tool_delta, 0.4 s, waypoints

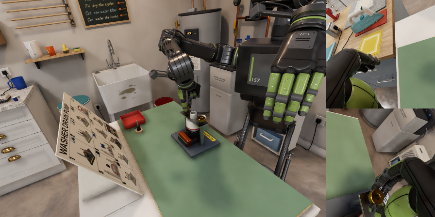R 55 342 603, 2 100 -3, 29 2 96, 17, tips 16 27 124, 25 60 126, 6 58 125, -10 43 56, -22 42 51. L 221 192 316, 0 100 0, 65 0 76, 96, tips 15 12 123, 21 -106 124, 4 -106 125, -13 -107 122, -28 -104 102. Base. Camera 496, -6 49 87, 99 12 0

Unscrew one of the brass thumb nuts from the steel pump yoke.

R502499500499500503485t503512497i497491497m500496498r500500500l501499501 L500500500 B500500500
